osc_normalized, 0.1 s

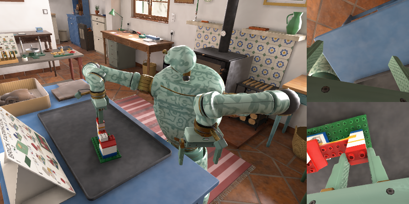R 477 -308 134, 0 -1 -100, -59 -81 0, 30. L 567 196 182, 1 0 -100, 53 -85 1, 110. Base. Camera 1105 281 664, -80 -39 -46, -46 89 4

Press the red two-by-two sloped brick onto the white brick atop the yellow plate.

[0.000, 0.000, 0.000, -0.003, -0.004, 0.006, 1.00, 0.000, 0.000, 0.000, 0.000, 0.000, 0.000, -1.00, 0.000, 0.000, 0.000]
